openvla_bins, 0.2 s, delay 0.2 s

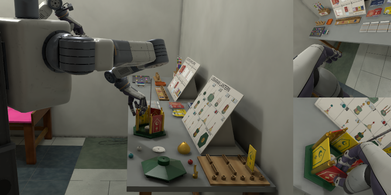R -45 76 1355, 1 98 18, 100 -2 5, 14, tips 15 32 125, 23 61 125, 6 61 125, -10 40 64, -22 39 58. L -377 -296 1472, -4 96 27, -63 18 -75, 96, tips 15 12 123, 21 -106 124, 4 -106 125, -13 -107 122, -28 -104 102. Base. Camera 528, 4 -96 -27

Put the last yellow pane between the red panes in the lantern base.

129 115 124 128 128 128 36 128 128 128 128 128 128 128 128 128 128 128 128 128 128 128 128 128 128 128 128 128 255 128 128 128 128 128 128 128 128 128 128 128 128 128 128 128 128 128 128
